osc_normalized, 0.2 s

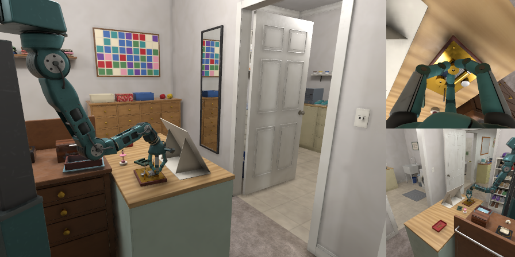R 510 -129 58, 0 0 -100, -87 50 0, 16, tips 0 -10 152, 16 9 152, -19 11 152. Base. Camera -422 -773 545, 88 42 -23, 43 -90 1

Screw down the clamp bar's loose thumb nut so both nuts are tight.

[0.000, 0.000, 0.000, 0.004, 0.012, -0.444, 0.98, 0.000, 0.000, 0.000, 0.000, 0.000, 0.000, 0.000, 0.000, 0.000, 0.000, 0.000, 0.000]
